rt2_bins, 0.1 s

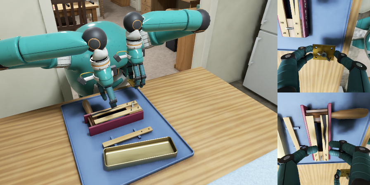R 472 -132 86, 0 11 -99, -100 5 0, 25, tips 0 -22 129, 12 20 131, -12 20 130. L 392 10 90, 1 -1 -100, -100 5 -1, 53, tips 0 35 145, 12 -35 147, -12 -35 146. Base. Camera 1054 -324 531, -73 39 -56, 48 88 -1

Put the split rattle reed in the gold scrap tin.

0 128 131 128 124 128 128 207 128 131 128 128 127 127 128 127 127 128 128 128 128 128 128 177 128 128 128 128 128 128 128 128 128 128 128 128
